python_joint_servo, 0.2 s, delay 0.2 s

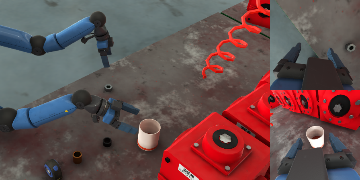R joints -3 56 64 -5 -53 4, 900 -190 125, 92 -2 -39, -2 -100 0, 94. L joints 6 64 61 1 -112 -5, 749 281 62, 22 0 -98, 0 -100 0, 94. Torso joints 450. Camera 868 -1159 1139, 2 75 -66, 100 4 7
right.servo_j([-0.050, 0.986, 1.114, -0.083, -0.933, 0.074])
right.gripper.move(0.094)
left.servo_j([0.106, 1.120, 1.058, 0.025, -1.961, -0.092])
left.gripper.move(0.094)
torso.move(0.450)

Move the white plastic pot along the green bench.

right.servo_j([-0.048, 1.032, 0.968, -0.088, -0.834, 0.083])
left.servo_j([0.106, 1.120, 1.057, 0.026, -1.960, -0.092])
